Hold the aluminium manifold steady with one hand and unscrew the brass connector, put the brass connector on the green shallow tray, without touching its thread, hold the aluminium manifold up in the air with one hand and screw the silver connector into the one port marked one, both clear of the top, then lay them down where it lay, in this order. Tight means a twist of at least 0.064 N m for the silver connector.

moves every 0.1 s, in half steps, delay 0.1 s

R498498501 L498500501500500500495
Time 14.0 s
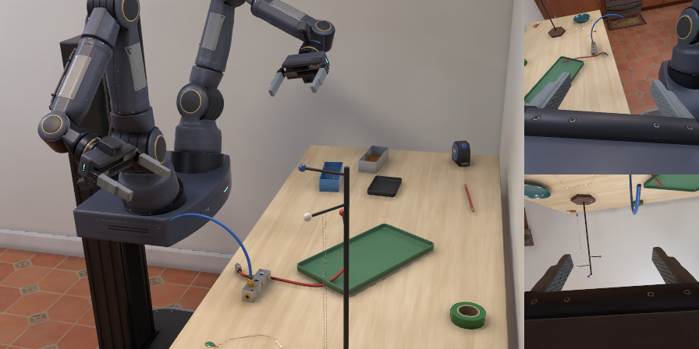C522 R439627553582535454549501587110e416552630 L514613663460542419415517550110e476558749

L494512478
L487532442503498500490
L481548418504498502500
L483550414505496503495
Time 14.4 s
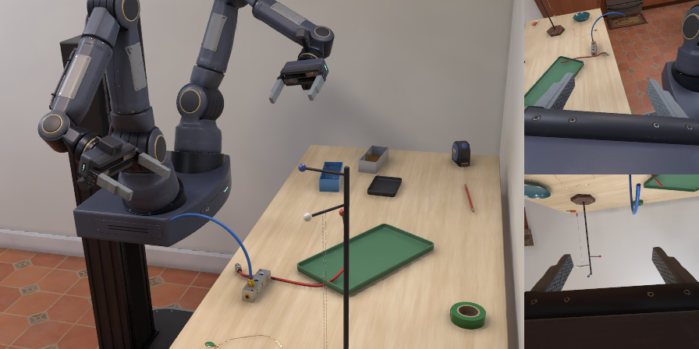C522 R439627553582535454549501587110e416552630 L512618656460543419415516550100e479558747

L482552412505496503500
R498500501 L480550414504496502495
L482550415504496502500
L483550414504496502495
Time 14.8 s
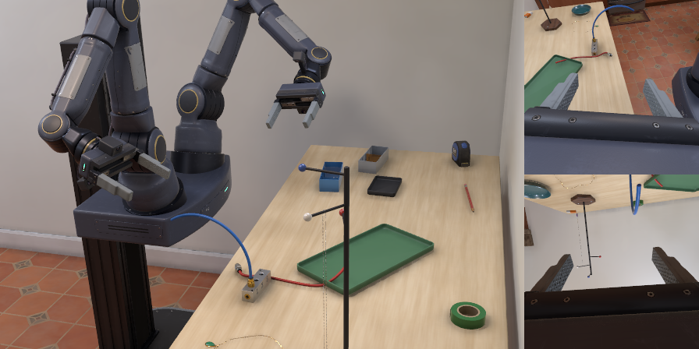C522 R439627553582535454549501587110e416552630 L509629637461545420414512549090e488561737

L482550412504496502500
L480550411504496502495
L482550412504496502500
L483548414503496503495
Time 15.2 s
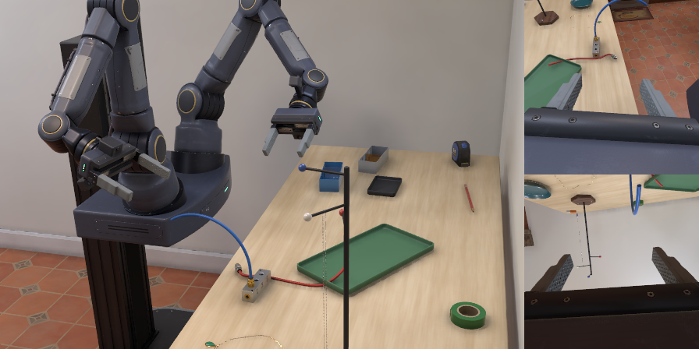C522 R439627553582535454549501587110e416552630 L505640618462547421412509547080e497566723

L483550414504496502500
L483552414504496502495
L483550414504496502500
L483548414504496502495
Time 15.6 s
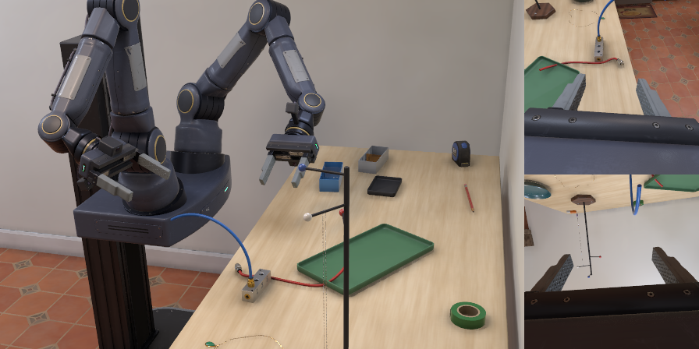C522 R439627553582535454549501587110e416552630 L501651600463549421411506546070e502574707

L480548414504496502500
L482548415503496503495
L483548414503496503500
L484548415504496502495
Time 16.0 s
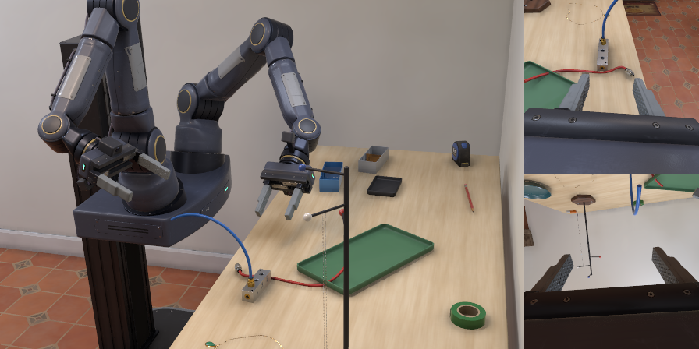C522 R439627553582535454549501587110e416552630 L497662581463551422410502544060e503584690

L482550412
L484548415503496500500
L487536437
L492514473
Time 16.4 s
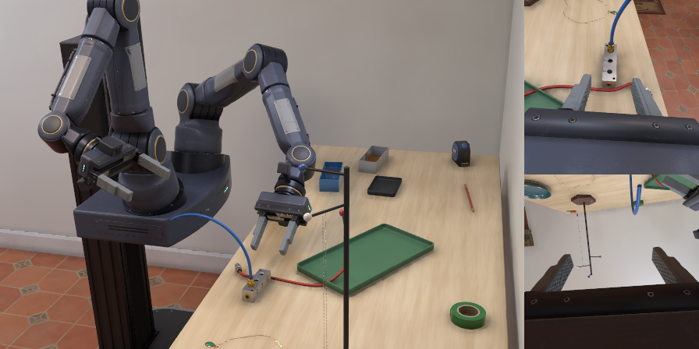C522 R439627553582535454549501587110e416552630 L494673562464553423410500543055e498597673

L500500497500498500500
hold
hold
hold
L498498501
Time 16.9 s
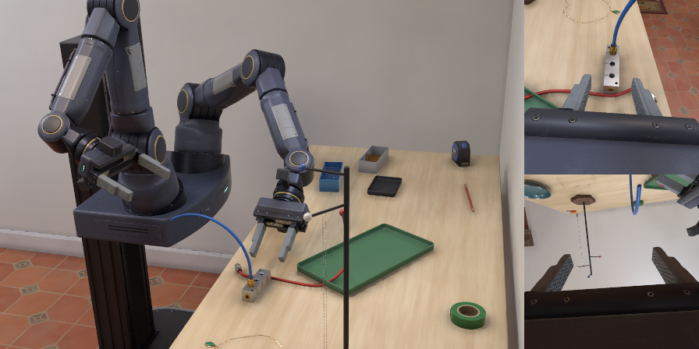C522 R439627553582535454549501587110e416552630 L493674561465553423409500542055e497600669

hold
L497496503
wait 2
L500498503
hold
L498500501498500501493
L495512494
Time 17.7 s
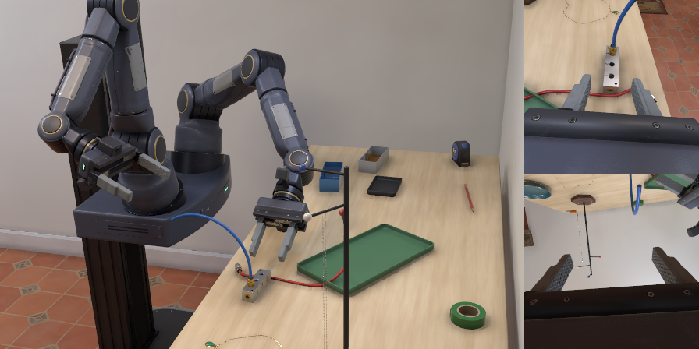C522 R439627553582535454549501587110e416552630 L493673561465553423409500542055e497599670

L494524487500500500487
L491530484
L491530484500498500493
L491528484
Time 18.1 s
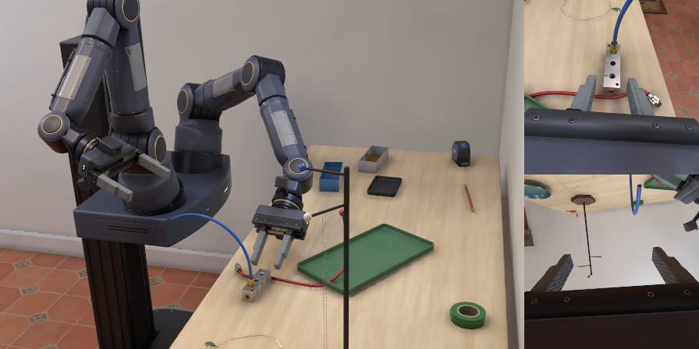C522 R439627553582535454549501587110e416552630 L492678558464553423409500542042e496604667

L490526485
L493514492
hold
hold
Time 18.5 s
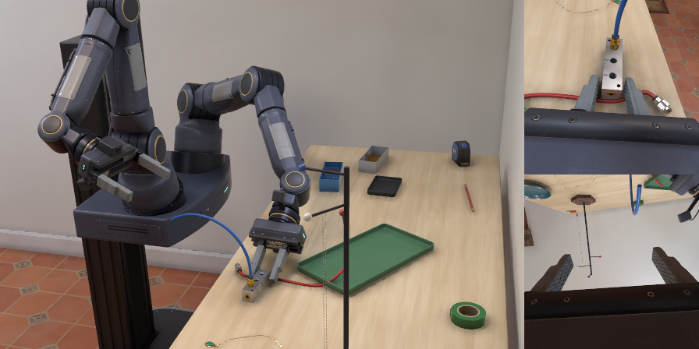C522 R439627553582535454549501587110e416552630 L490684555465553423409499541035e495609664

L500498503499500498465
hold
hold
hold
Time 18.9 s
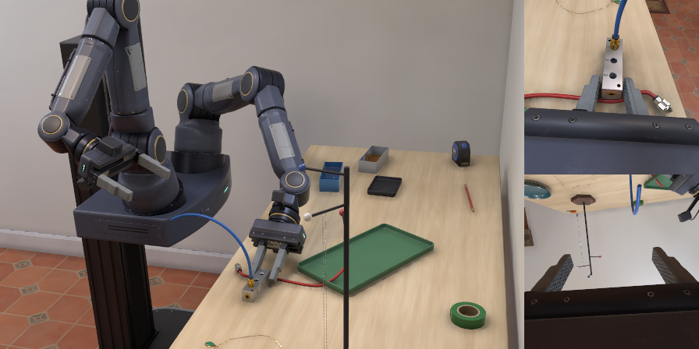C522 R439627553582535454549501587110e416552630 L491684555465553423409500541025e496609664

hold
hold
R538498520512496508492 L500470503
R577498536523492517483 L502440509502500499500
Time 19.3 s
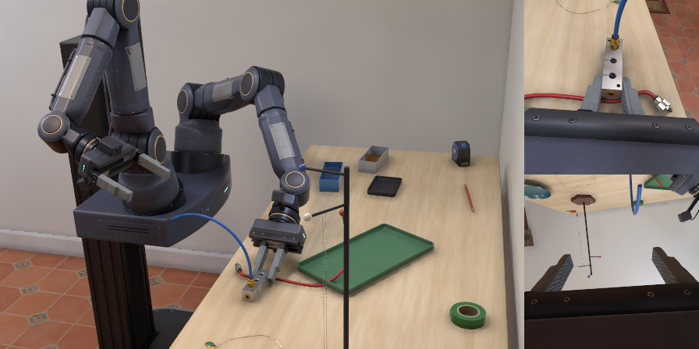C522 R440627553582536455549500587110e416552630 L491683555465553423409500541024e496609664

R592496547527490522500 L514422525503500495500e478434517
R589498547528492520480 L525424544506502489500
R589498544528492520500e513504542 L535428555510502484500
R590496546528490520492e514504525 L541434562513502481500
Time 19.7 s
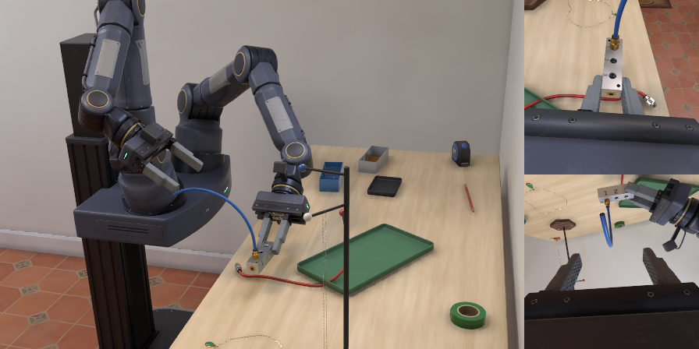C522 R460627562577555469543489589084e418552645 L495668561468558425409504542024e492596668

R592496547530490522500e512502511 L546442571513502481500
R587496548528490520492e512500495 L550454578513502481500
R590496549528490520500e514496483 L555464585513504481500
R589496547528492520491 L557474586514504483500
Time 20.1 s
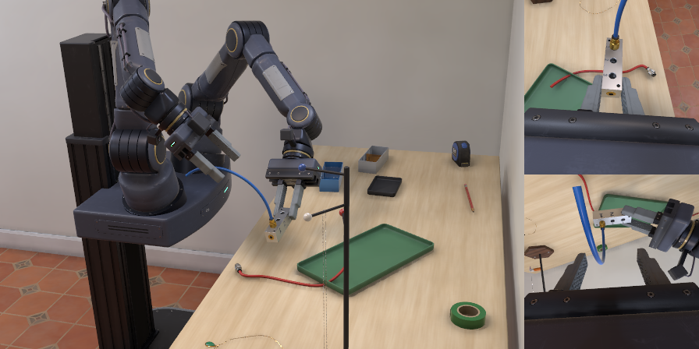C522 R479627571569572489540476589068e421553648 L505657576476568431411513544024e488582677

R589494547528492520500 L558480588514504483500
R587494548530490519492 L556480589514504483500
R582494545529492518500e521498433 L552482584512502484500
R577494542526492517494e533502437 L550482578511502485500
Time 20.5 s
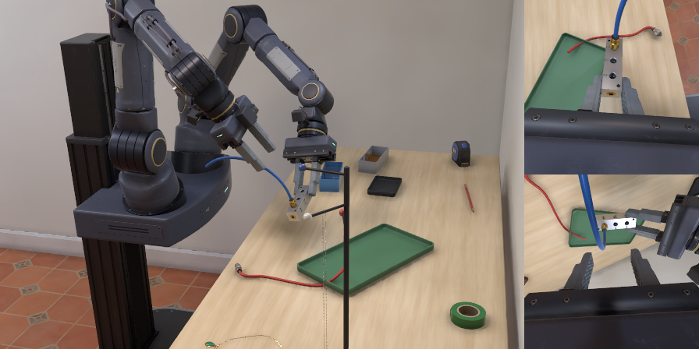C522 R499626580557582509538464585051e424552639 L518653594484577439414520548024e486573686

R572504546523492517500e547506451 L551482580511504485500
R570520553523492514500e569512472 L557482583511504482500
R554546556516496510500e568514493 L542486564509502486500
R532572555508498503500e561514518 L519492534
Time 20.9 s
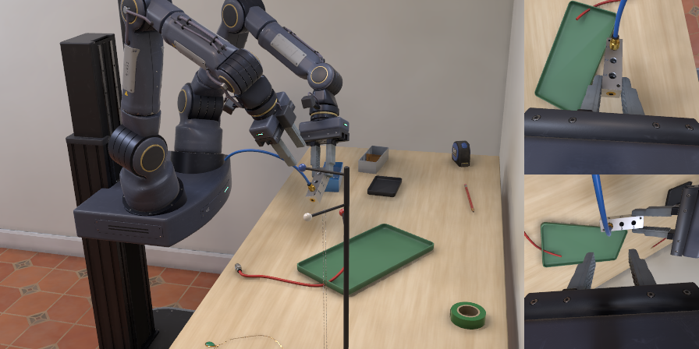C522 R514629590546585526539454580045e434553629 L529649610492583445418526551024e486568694

R510562539e545510527
R500528518500500500500
hold
hold
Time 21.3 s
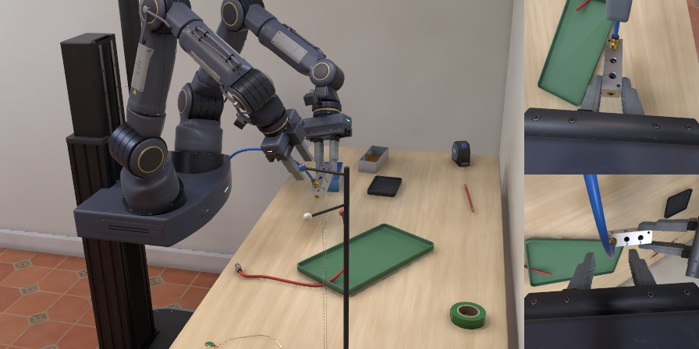C522 R517639596545585528539453579045e443555632 L530649612493584446418526552024e485567696

hold
hold
hold
R497498503
hold
R498498504
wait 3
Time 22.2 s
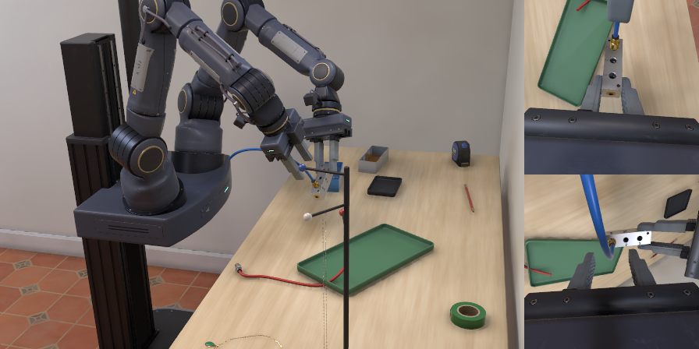C522 R517639596545585528539453579045e443555633 L530649612493584446418526552024e485567696

R498496501
R496490501499500498500
R496484501497500497500
R496478501496500495500
R496472498495500494500
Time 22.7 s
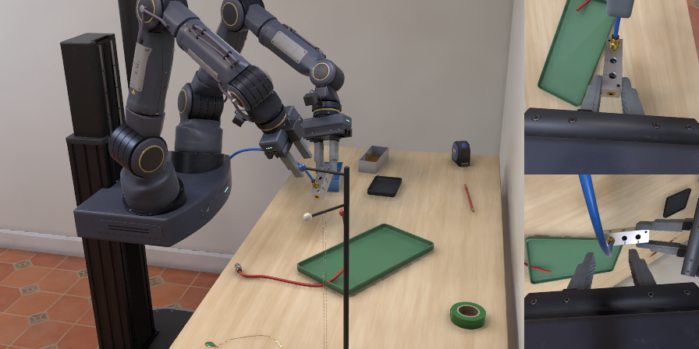C522 R517637596546585527539454580045e442554633 L530649612493584446418526552024e485567696

R493468498493498492500
R492464497492498491500e460492497
R492462497494500490500e454492493
R489460496494500490500e452492491
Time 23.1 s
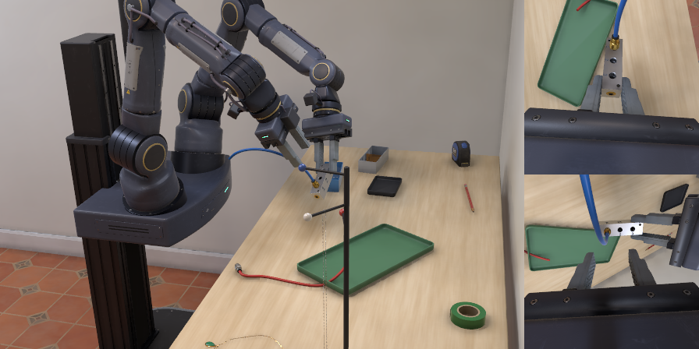C522 R515630595551583523535456582045e435553634 L530649612493584446418526552024e485567696

R488460495495500491500e453494488
R488462492496500490500e451496484
R488464492496500490500e449498478
R488470492496498490500e448500471
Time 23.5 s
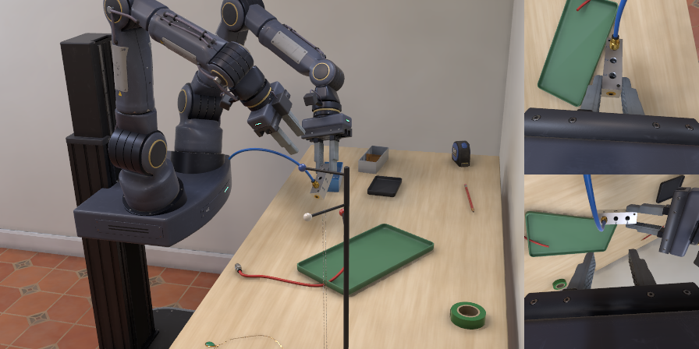C522 R513622593557580520532456584045e424552631 L530649612493584446418526552024e485567696

R489476491498498491500e453504464
R489486491501498492500e459506459
R492494491502498493500e463508455
R496502493502498496500e469510450
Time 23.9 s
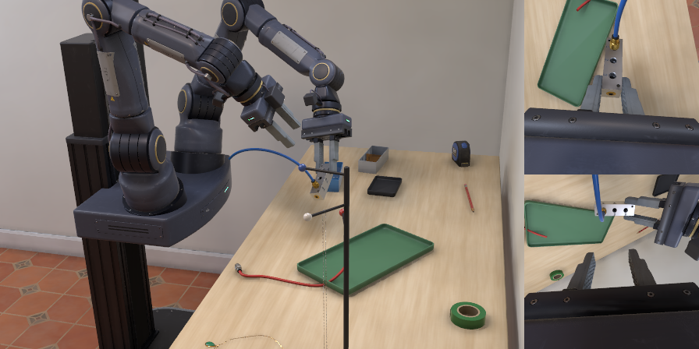C522 R511618591562576520528455585045e414552624 L530649612493584446418526552024e485567696

R500510494502496499500e478512447
R504518499503496500500e488512447
R508526501503496500500e496514447
R511532506501494502500
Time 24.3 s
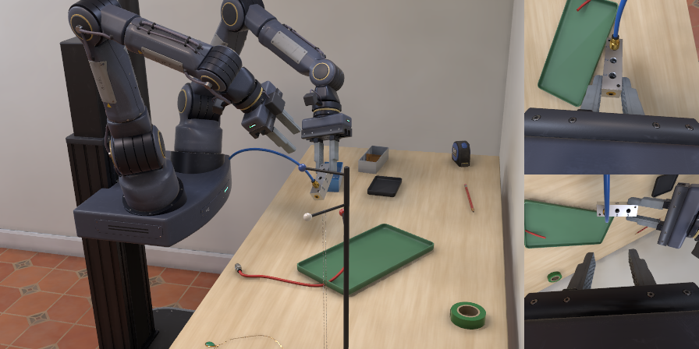C522 R512621590562575523525453584045e410555614 L530649612493584446418526552024e485567696

R514538509500492506500
R515540514500492506500e520514456
R516542515498492507500e527512464
R516542521498492507500e530510471
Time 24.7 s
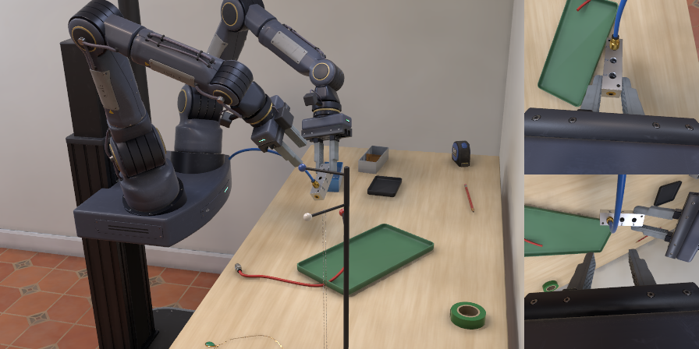C522 R515630591558577527522453585045e412558603 L530649612493584446418526552024e485567696

R514540519497492508500e531510475
R513540521497492508500e534510478
R513536521495492507500e531508484
R510534521495492507500e531506486
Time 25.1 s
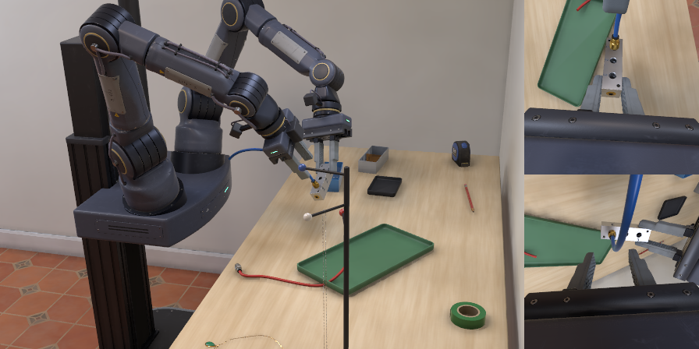C522 R519639595551581529520456588045e418560598 L530649612493584446418526552024e485567696

R509528519495494507500e527504492
R506522516497494505500e524504495
R503518513497496503500
R504512510497496503500
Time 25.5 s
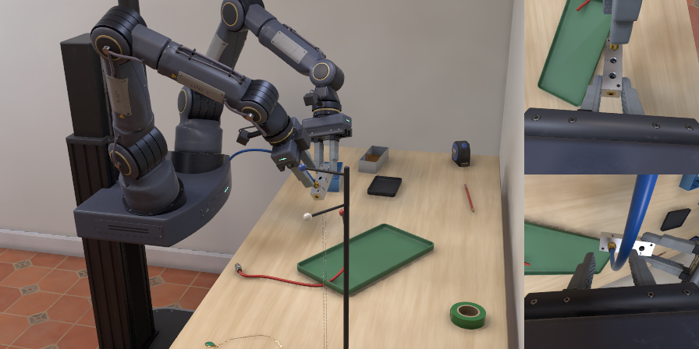C522 R521645598546584529517459590045e424561596 L530649612493584446418526552024e485567696

R501508507
hold
hold
hold
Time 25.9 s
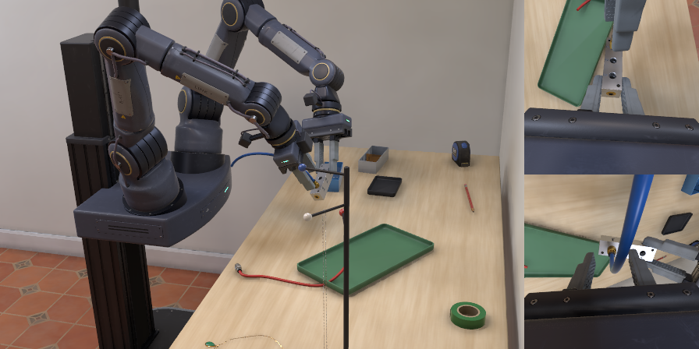C522 R521647599545585529517460590045e426561595 L530649612493584446418526552024e485567696

R504508507498500501488
R509518511498500501476
R512524514
R511522509
R507512508
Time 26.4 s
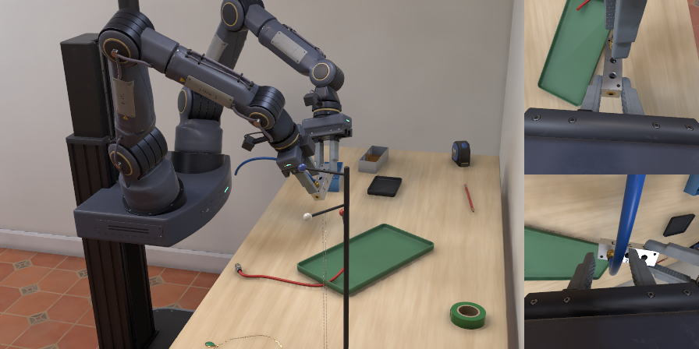C522 R523650600544585528517461591041e428562594 L530649612493584447418526552024e485567696

hold
hold
R500500503
hold
hold
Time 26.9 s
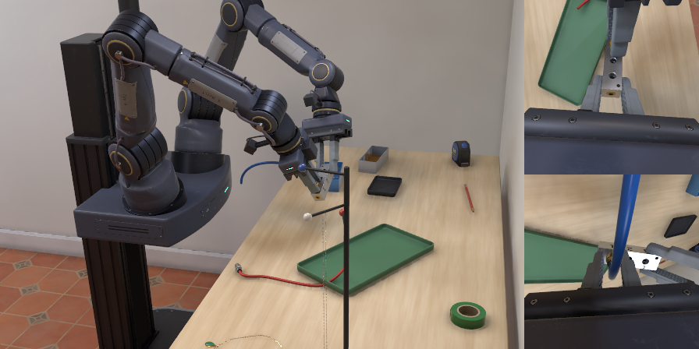C522 R523652601544585528517461591021e430563594 L530649612494584447418526551024e485567696

hold
R500498503499502498478
hold
hold
hold
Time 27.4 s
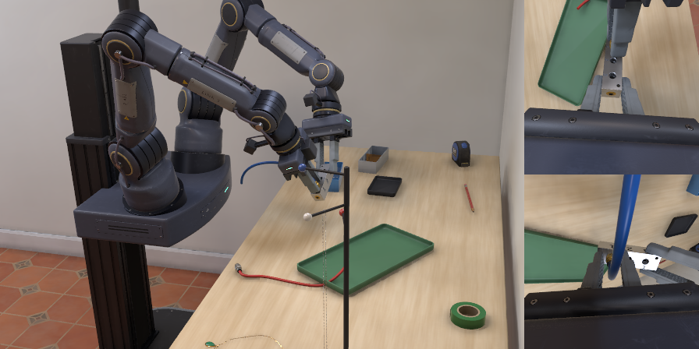C522 R523652601545585528517461591020e430563594 L530649612494584447418526551024e485567696

hold
hold
R500498503489480494500
R500498503470444481500
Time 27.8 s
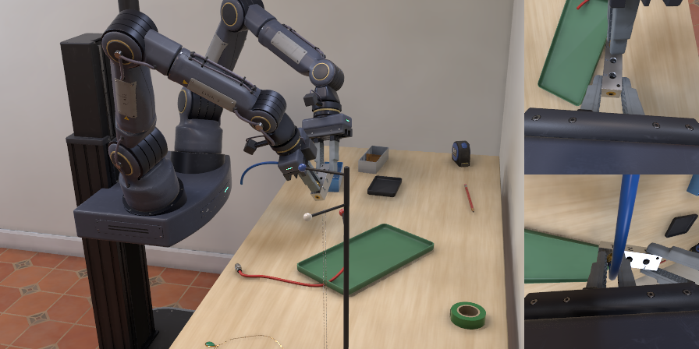C522 R523652601545585528516462591012e430563594 L530649612493584447418526551024e485567696

R501498504458418473500
R501500504452410470500 L497496500498502501500
R501498504452408470500
R500498506452408470500
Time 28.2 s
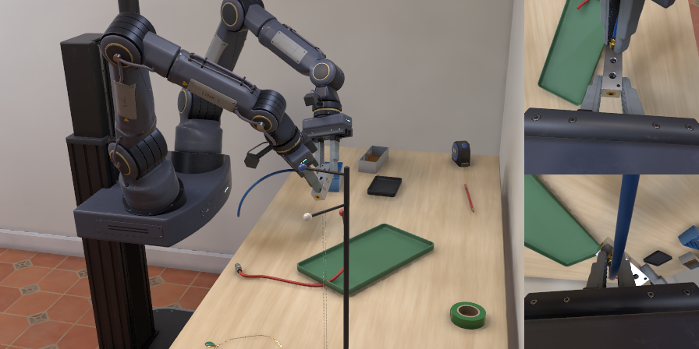C522 R524652601545585527458493590012e429564592 L530649613493584447418526552024e485567696

R500498506452408470500
R500500506454408471500
R500500506454408471500e496516474
R500498506452408470500
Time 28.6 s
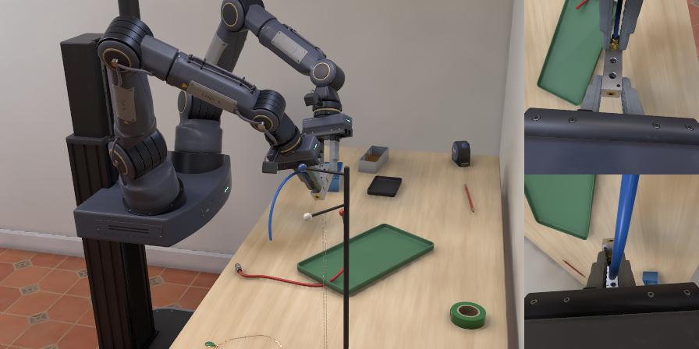C522 R524652601545585527414532541012e428565589 L530649613493585447418525552024e485567696

R500498506452408470500
R498500507454406471500
R498500507454406471500
R497500505452408473500
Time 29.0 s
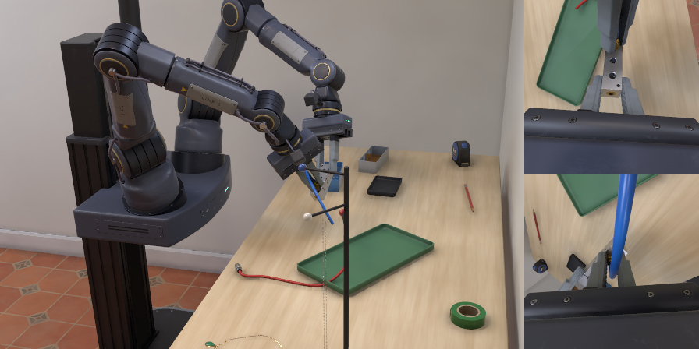C522 R524652601545585527421552468012e426568585 L530649613492585447418525552024e485567696

R497500505452408473500e496522471
R497500505452408473500
R498500504451406471500
R497500505451406471500
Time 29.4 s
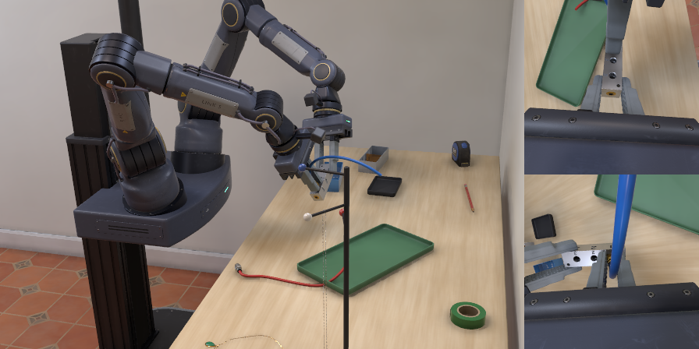C522 R524651601546585528473543413012e425572580 L530649613492584447418525552024e485567696

R497502505452410473500e498530467
R498502504451408471500
R497502503452410473500
R497502503451410471500
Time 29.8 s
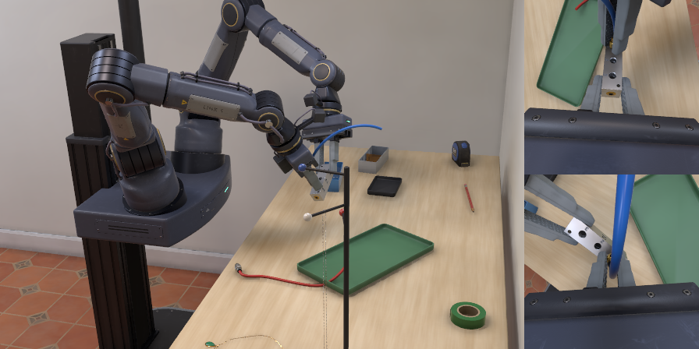C522 R524651601545585528541509409012e423577574 L530649612492585447419525552024e485567696

R497502503450408470500e499540466
R497502503450408470500 L498494501
R498502501451410471500
R498502501451410471500
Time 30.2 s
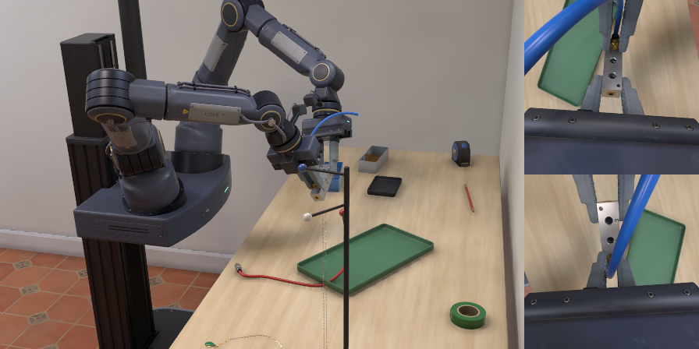C522 R524651601545585528585469457012e423585567 L530649612493584447419526552024e485567696

R498502501450408470500e506550468
R498502501450408470500
R498502501451410471500
R500500503452410470500
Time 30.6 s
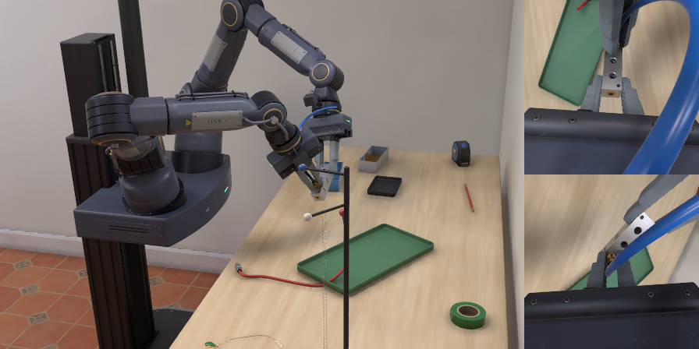C522 R523651601545585528580448530012e423595561 L530649612494584447418526552024e485567696

R500500503451408468500
R500500503451408468500e511550480
R500500503452410470500
R500500503452410470500
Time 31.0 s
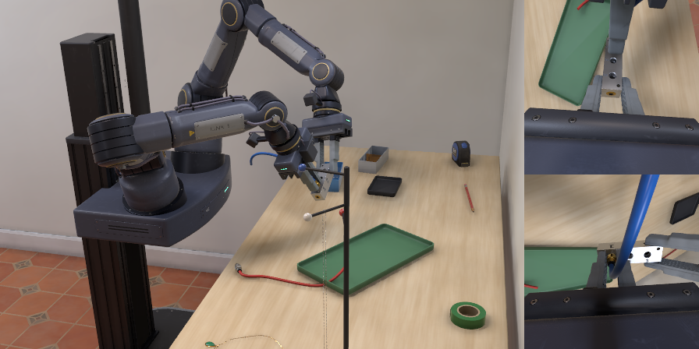C522 R523651601544585528528457586012e424604556 L530649612494584447418526552024e485567696

R500500503463428476500
R501500504481464487500
hold
R501500504499498498500
